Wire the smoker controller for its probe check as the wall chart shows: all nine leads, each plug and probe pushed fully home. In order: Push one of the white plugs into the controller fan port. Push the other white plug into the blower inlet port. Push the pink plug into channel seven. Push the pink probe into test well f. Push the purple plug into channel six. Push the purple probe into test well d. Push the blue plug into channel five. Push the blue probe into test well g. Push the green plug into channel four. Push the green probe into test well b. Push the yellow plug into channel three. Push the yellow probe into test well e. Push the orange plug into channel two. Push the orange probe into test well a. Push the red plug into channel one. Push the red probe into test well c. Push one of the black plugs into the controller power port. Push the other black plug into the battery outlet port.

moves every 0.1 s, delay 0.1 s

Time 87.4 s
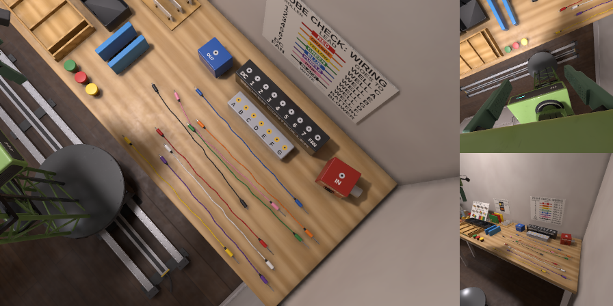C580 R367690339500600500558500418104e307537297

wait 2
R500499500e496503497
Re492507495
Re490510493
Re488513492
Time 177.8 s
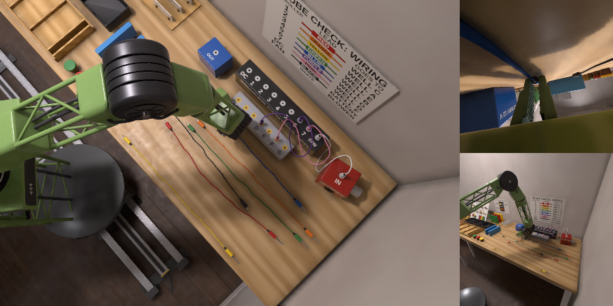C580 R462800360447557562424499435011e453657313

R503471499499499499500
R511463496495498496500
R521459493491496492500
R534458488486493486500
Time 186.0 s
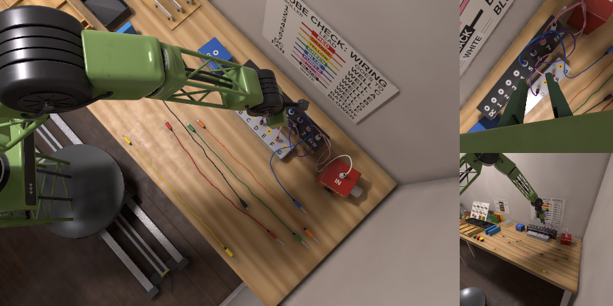C580 R535759321531595506520499402034e430622304

R504501475495475514500
R505501471493472516500
R505501468490469517500
R505500467487468517500
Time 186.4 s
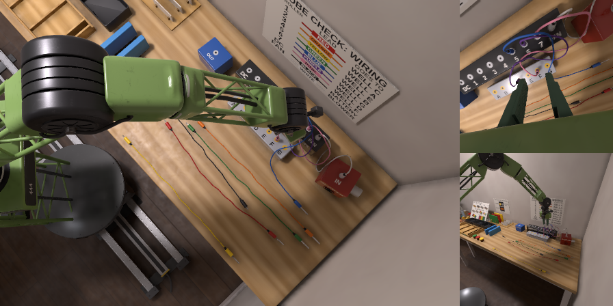C580 R536759309506600503558499419034e438630298

R505500465485467515500
R506500464483467513500
R506500464481467511500
R507500465480467508500
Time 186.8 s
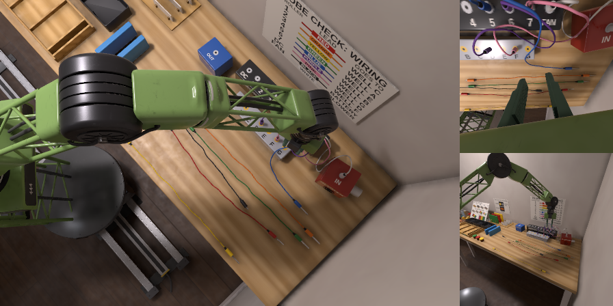C580 R539759294490597479590500457034e445640298

R507499465479467505500
R507499465478467503500
R508501466479467501500
R508503468480469499500
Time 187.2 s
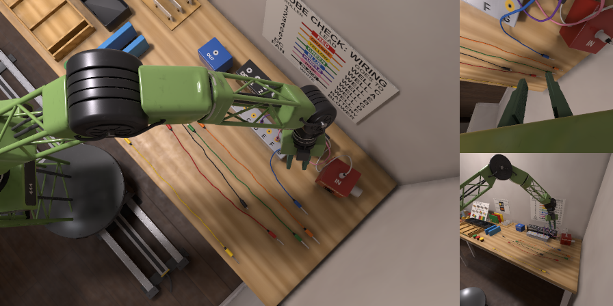C580 R542759279503586449600500504034e445640300

R507507472482473496500
R507513478485476495500
R506516481487479495500
R505518483489481495500
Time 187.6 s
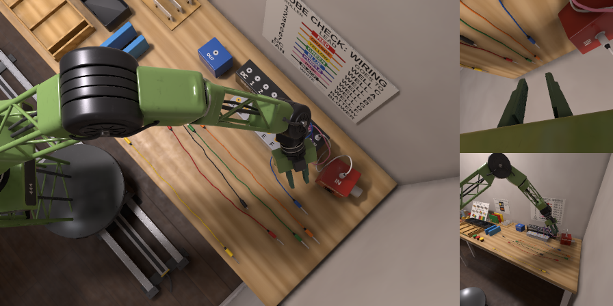C580 R544764268527571436592500539034e444639299

R504520485491483495500
R504522485492484495500
R504527486493484494500
R503532489494487495500
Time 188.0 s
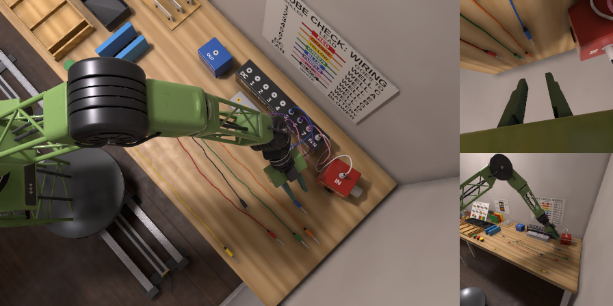C580 R546773261548560437580500560034e447642295

R501534494497492497500
R501530498499496498500
R500523499
R500515500
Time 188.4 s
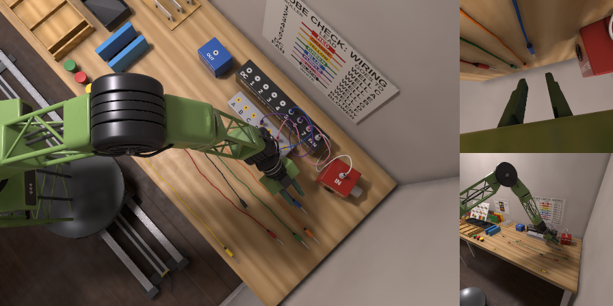C580 R547786259555557439575500567034e452651294

R500508500
R500504500
hold
hold
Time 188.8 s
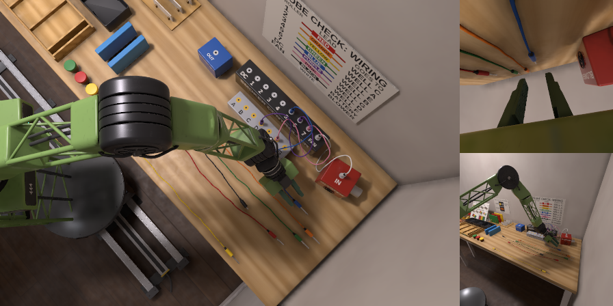C580 R547788259555557439575499566034e454653294

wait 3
R501503498500500500488
R503506497
R507513494500500501500
R509518492
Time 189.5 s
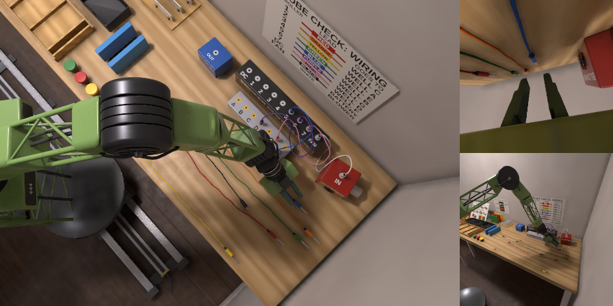C580 R548790258555557439575500566022e455656293

R507521492
R504519495
R501515498
R500512500
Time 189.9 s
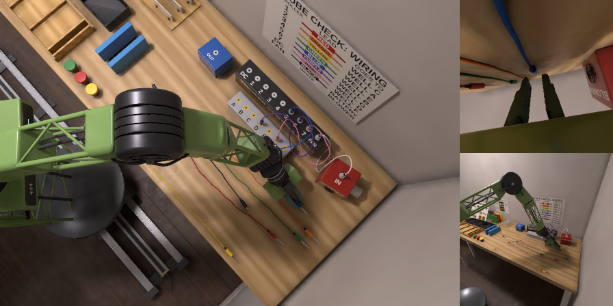C580 R550799255554557439575500566022e459663291

R500507500
R500503500500500500478
R501502499
hold
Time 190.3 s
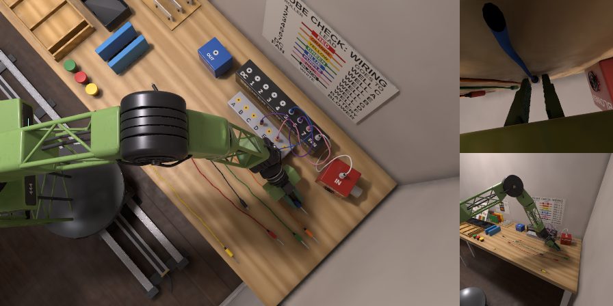C580 R550801255554557439575500566016e459664291

hold
hold
hold
hold
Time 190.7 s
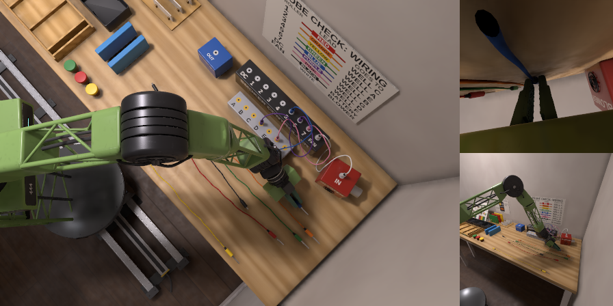C580 R550801255554557439575500567011e459664291

R500498499
R500493499
R501480500
R501469502501501501500
R502464505503505503500
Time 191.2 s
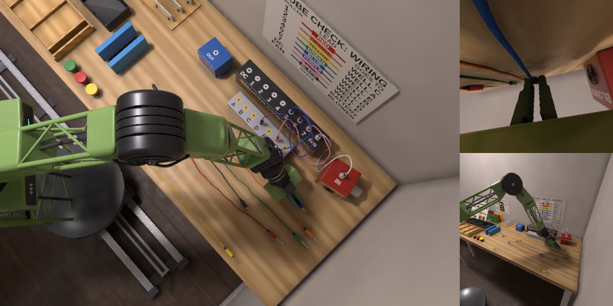C580 R551794255554558439575500566011e457658291

R504464507506508505500
R506469510508510506500
R507474511509511507500
R507480512510511507500
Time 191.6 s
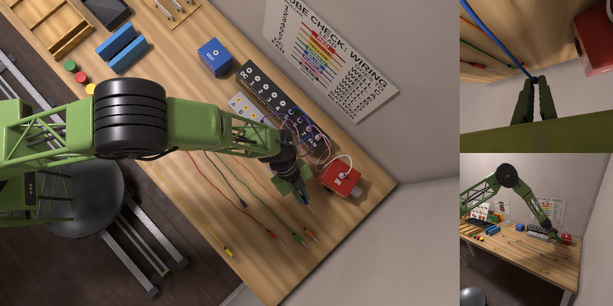C580 R553780259540568439584500555011e452650293

R507480512510512506500
R507479512511512505500
R508481513512513506500
R508480514514515506500
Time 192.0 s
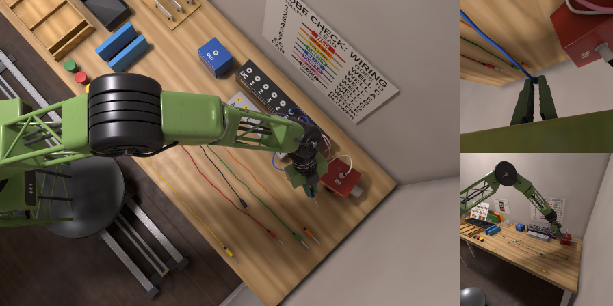C580 R556771264523581445592500539011e451649293

R509480516516516505500
R509482519518518505500
R510488522521521504500
R509495526524524503500
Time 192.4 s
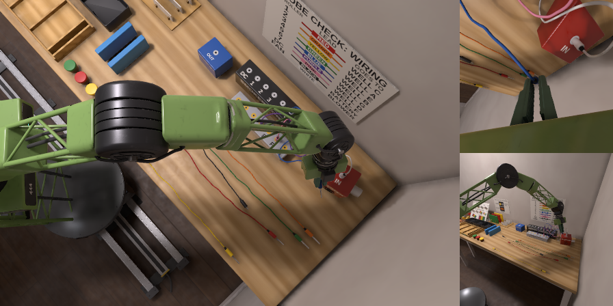C580 R560764273504594465599500513011e454653290

R504499527527526500500
R499500529528527498500
R492500530528527495500
R486501530526526493500
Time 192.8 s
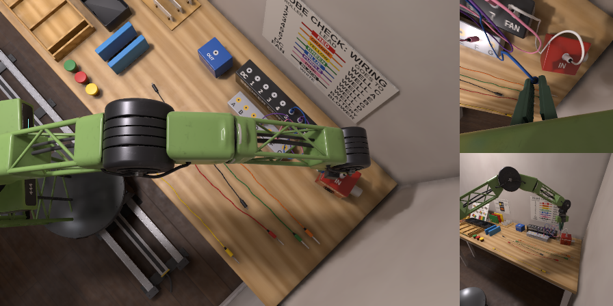C580 R560763286501600503597500474011e454653284

R478499528524524491500
R473500527521522490500
R473500522517519491500
R476500517513515493500
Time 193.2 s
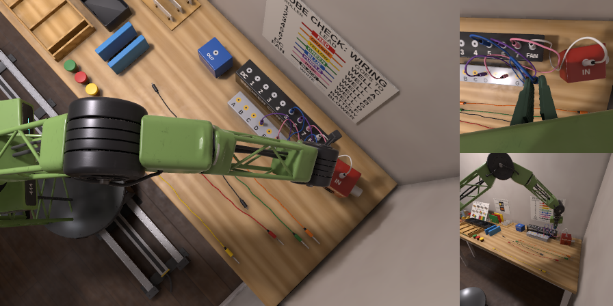C580 R551763298521593530583499444011e444637281

R478502514510513493500
R479502513509512493500
R481501512508510494500
R484503510506508495500
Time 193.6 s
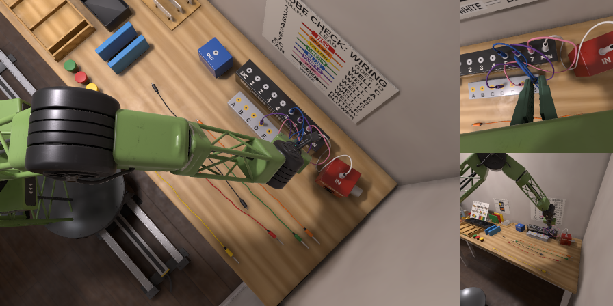C580 R542763304536585538572500431011e437628281

R488512507504506496500
R493519504
R498526501501501499500
R499527500
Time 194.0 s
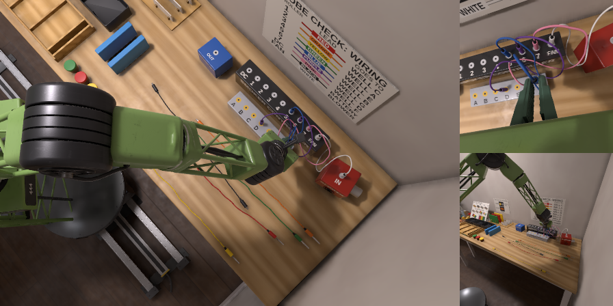C580 R539770306542582539568500427011e438630282

R500524500
R500518500
R500511500
R500505500
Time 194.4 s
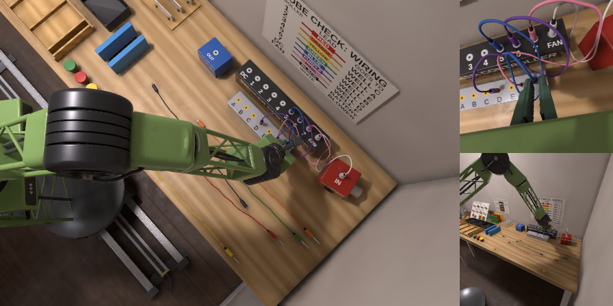C580 R539779306542582539568500427011e442635282

hold
hold
R500500500
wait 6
R500500501
R500501501501500500500
R500503500
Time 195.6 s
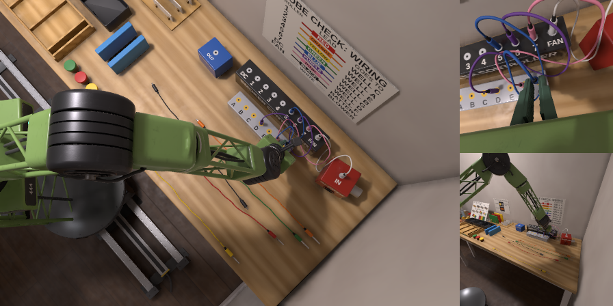C580 R539779306542582539568500427011e443635282

R500506499
R500508500
R500510500
R500513500
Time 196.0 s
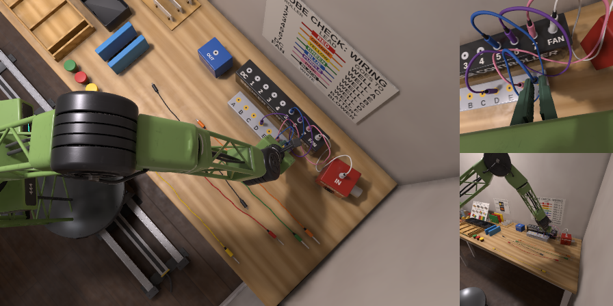C580 R539782306542582539568500427011e444637282

R500515500
R500515500
R500516500
R500517500500500500500
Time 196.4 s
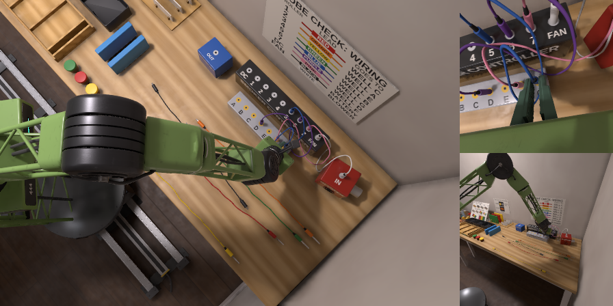C580 R539786306543581540568500427011e447641281

R500518500
R500511500
R500508500
hold
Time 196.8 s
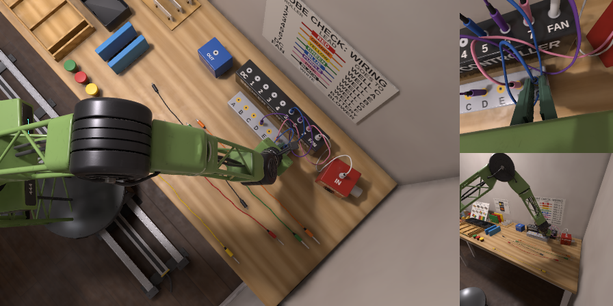C580 R539790306543581540568500427011e448643281

hold
R500506500
R500504500
R500501500
R500499500
hold
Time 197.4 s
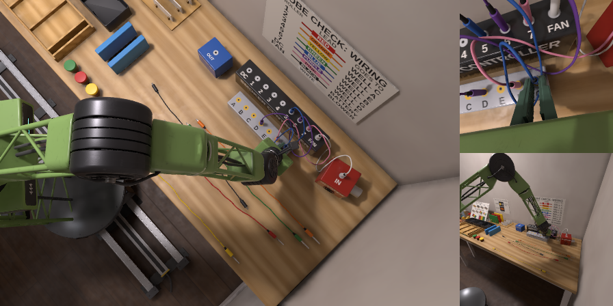C580 R539790306543581540568500427011e448642281

R500498500
hold
hold
R500498500500500500513
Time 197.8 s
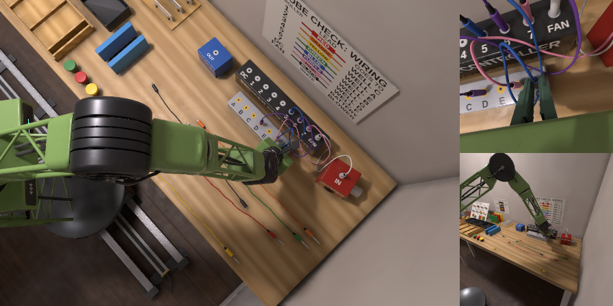C580 R539790306542582539568500427011e447642282

hold
hold
hold
R499499499
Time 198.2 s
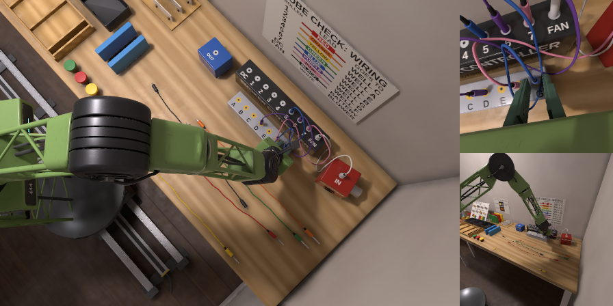C580 R539789306542582539568500427024e447642282

R497495498
R494487494
R490476490
R486466487
